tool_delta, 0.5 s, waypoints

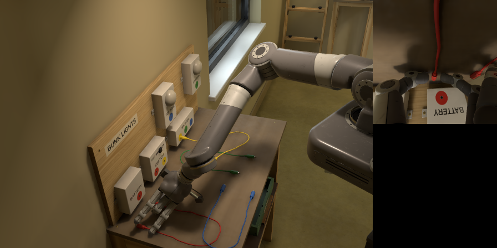R -170 967 930, -58 81 13, -35 -10 -93, 23, tips 0 -25 158, 30 123 159, 0 22 160, -30 124 157. Camera 976, -4 56 83, 100 7 0

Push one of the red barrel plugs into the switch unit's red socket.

R500501499500500500489t500506500i500503498m500495500r500500500
